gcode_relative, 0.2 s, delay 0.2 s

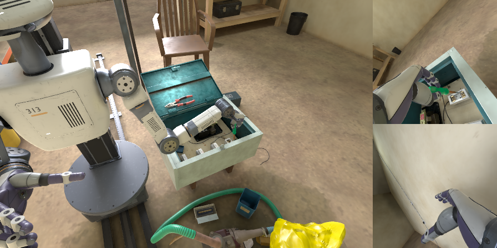R 498 53 903, 46 89 1, 80 -43 41, 96, tips 15 -12 123, 21 106 124, 4 106 125, -13 107 122, -28 104 102. L 108 753 391, -7 3 -100, 11 -99 -4, 9, tips 14 -33 125, 23 -54 124, 6 -60 126, -10 -43 56, -22 -41 51. Base. Camera 702 199 1200, -65 27 -71, 41 91 -2

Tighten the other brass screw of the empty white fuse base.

T2 G91 G1 X3.6 Y-0.2 Z0.1 A0.7 B1.0 C-4.0 S0.0
